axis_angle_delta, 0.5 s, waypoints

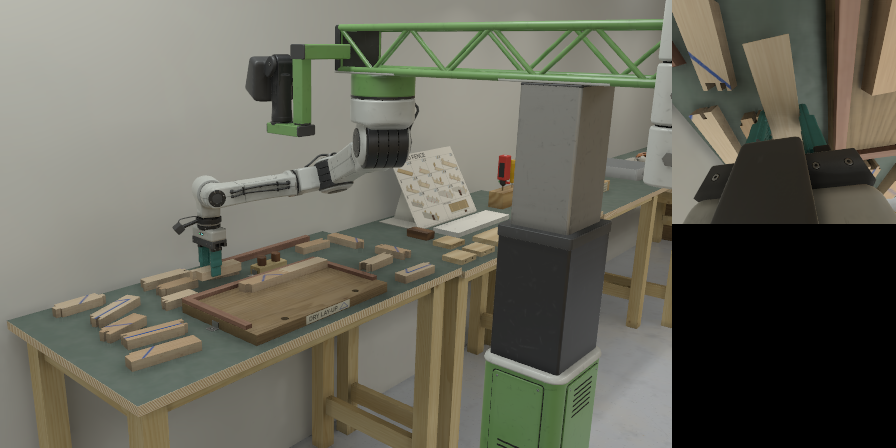R 851 101 62, 0 1 -100, -100 2 0, 41. Base. Camera -621 1156 677, 66 -70 -26, -73 -69 1

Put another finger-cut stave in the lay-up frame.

position: -3.2 1.1 3.5; rotation: -0.01 0.01 1.00 24.0; gripper: 3.1
base: 0.0 0.0 0.0
